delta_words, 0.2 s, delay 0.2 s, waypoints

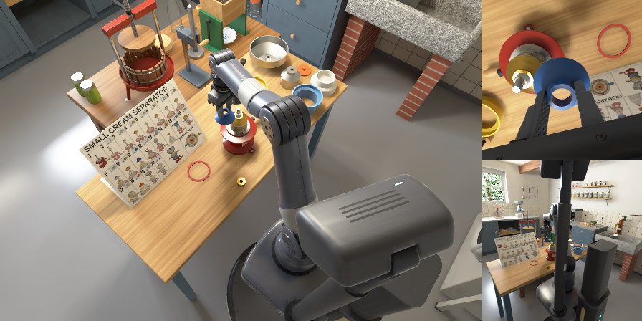R -49 900 742, -1 100 0, -66 -1 -76, 33. Base. Camera 1155, 1 86 51, 100 -1 0

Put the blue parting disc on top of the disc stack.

R right 29 up 15 away 23 tipright 1 close 12 B500500500
